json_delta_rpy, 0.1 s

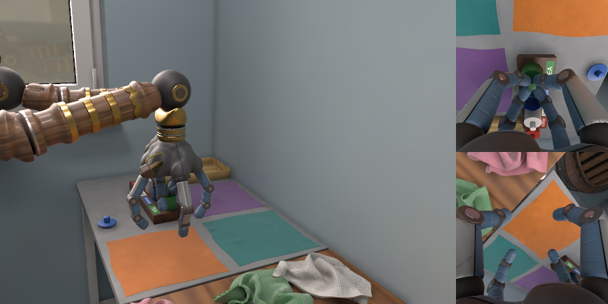R 602 -80 939, 0 0 -100, -14 99 0, 110, tips 0 -65 179, 65 0 178, 0 65 178, -64 0 179. L 651 237 871, 0 0 -100, -60 -80 0, 12, tips 0 17 175, 16 0 175, 0 -15 175, -16 0 175. Base. Camera 447 -871 1341, 32 90 -30, 94 -33 3

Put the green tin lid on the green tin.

{"left": {"position": {"x": 0.3, "y": 0.1, "z": -1.3}, "grip": 0.00}}
